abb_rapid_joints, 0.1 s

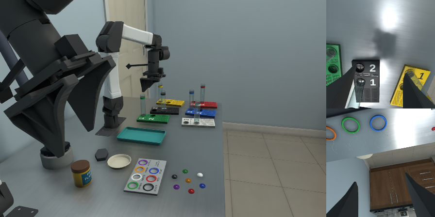R joints 0 -11 74 86 90 -1, 310 -299 294, 51 0 -86, -1 100 0, 75. L joints -59 1 105 75 91 -63, 155 540 119, -2 1 -100, 7 100 1, 75. Camera 509 -555 453, -22 90 -37, 97 23 -1
T_ROB_R: MoveAbsJ [0.2,-10.8,74.5,85.6,89.9,-0.6], vmax, fine, tool0;
T_ROB_R: g_MoveTo 75.0;
T_ROB_L: MoveAbsJ [-58.8,0.6,104.6,74.9,91.3,-62.6], vmax, fine, tool0;
T_ROB_L: g_MoveTo 75.0;

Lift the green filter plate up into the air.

! wait
